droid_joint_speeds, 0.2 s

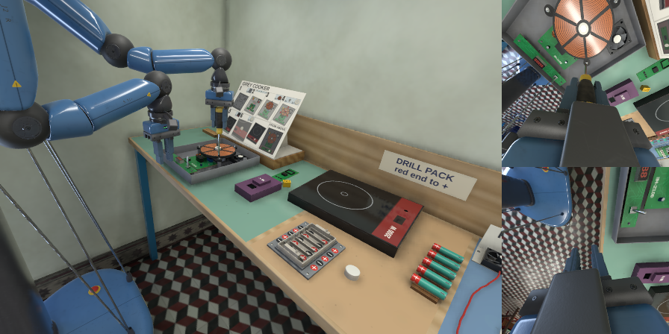R joints -16 -12 117 0 -105 -82, 350 -138 972, 0 0 -100, 99 15 0, 24. L joints -32 43 53 0 -96 75, 584 -97 1042, -1 0 -100, 69 -72 -1, 30. Torso joints 845. Base. Camera 80 -840 1295, 61 67 -43, 76 -65 7

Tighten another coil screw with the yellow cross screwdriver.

[0.00, 0.00, 0.00, 0.00, 0.00, 0.00, 0.74, 0.00, 0.02, -0.04, 0.01, 0.02, 2.12, 1.00, 0.000, 0.000, 0.000, 0.00]
